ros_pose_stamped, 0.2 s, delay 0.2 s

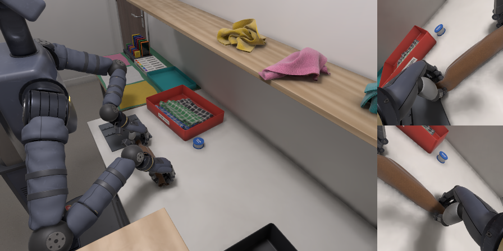R 360 -281 816, -1 -1 -100, 99 14 -1, 16, tips 15 29 124, 21 60 126, 4 61 125, -13 62 121, -28 63 110. L 352 -56 816, -1 0 -100, -100 8 1, 20, tips 16 -28 124, 21 -64 125, 4 -62 125, -12 -59 122, -28 -62 110. Base. Camera 154 -889 1588, 37 69 -62, 89 -47 1
right_pose: {position: {x: 0.3604, y: -0.2811, z: 0.8158}, orientation: {x: -0.657, y: -0.754, z: 0.007, w: 0.003}}
right_gripper: {position: 0.0160}
right_thumb: {thumb_x: 0.0154, thumb_y: 0.0294, thumb_z: 0.1243}
right_index: {index_x: 0.0209, index_y: 0.0600, index_z: 0.1256}
right_middle: {middle_x: 0.0043, middle_y: 0.0607, middle_z: 0.1247}
right_ring: {ring_x: -0.0129, ring_y: 0.0620, ring_z: 0.1213}
right_little: {little_x: -0.0277, little_y: 0.0630, little_z: 0.1096}
left_pose: {position: {x: 0.3524, y: -0.0556, z: 0.8165}, orientation: {x: 0.677, y: -0.736, z: -0.004, w: 0.003}}
left_gripper: {position: 0.0199}
left_thumb: {thumb_x: 0.0155, thumb_y: -0.0282, thumb_z: 0.1244}
left_index: {index_x: 0.0209, index_y: -0.0640, index_z: 0.1252}
left_middle: {middle_x: 0.0041, middle_y: -0.0621, middle_z: 0.1250}
left_ring: {ring_x: -0.0123, ring_y: -0.0595, ring_z: 0.1216}
left_little: {little_x: -0.0278, little_y: -0.0617, little_z: 0.1096}
base: {forward: 0.0000, left: 0.0000, turn_left: 0.000}

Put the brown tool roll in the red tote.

right_pose: {position: {x: 0.3598, y: -0.2820, z: 0.8137}, orientation: {x: -0.657, y: -0.754, z: 0.009, w: 0.005}}
right_gripper: {position: 0.0000}
right_thumb: {thumb_x: 0.0155, thumb_y: 0.0369, thumb_z: 0.1245}
right_index: {index_x: 0.0210, index_y: 0.0503, index_z: 0.1250}
right_middle: {middle_x: 0.0043, middle_y: 0.0531, middle_z: 0.1253}
right_ring: {ring_x: -0.0130, ring_y: 0.0545, ring_z: 0.1213}
right_little: {little_x: -0.0278, little_y: 0.0534, little_z: 0.1096}
left_pose: {position: {x: 0.3530, y: -0.0549, z: 0.8144}, orientation: {x: 0.677, y: -0.736, z: -0.005, w: 0.004}}
left_gripper: {position: 0.0000}
left_thumb: {thumb_x: 0.0149, thumb_y: -0.0367, thumb_z: 0.1245}
left_index: {index_x: 0.0209, index_y: -0.0579, index_z: 0.1253}
left_middle: {middle_x: 0.0041, middle_y: -0.0549, middle_z: 0.1251}
left_ring: {ring_x: -0.0124, ring_y: -0.0515, ring_z: 0.1217}
left_little: {little_x: -0.0280, little_y: -0.0520, little_z: 0.1096}
